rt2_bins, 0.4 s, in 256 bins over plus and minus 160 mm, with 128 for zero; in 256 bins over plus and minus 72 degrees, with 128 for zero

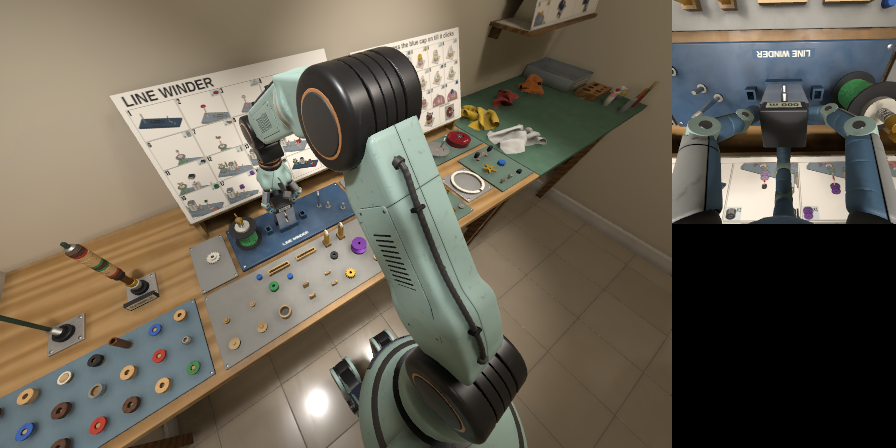R 550 53 124, 5 0 -100, 51 86 3, 53, tips 0 -36 146, 32 18 146, -27 15 145. Base. Camera 37 171 669, 50 -32 -80, -53 -85 0

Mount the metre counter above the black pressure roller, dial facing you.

0 129 128 126 128 133 128 186 128 128 128 128 128 128 127 129 129 128 128 128
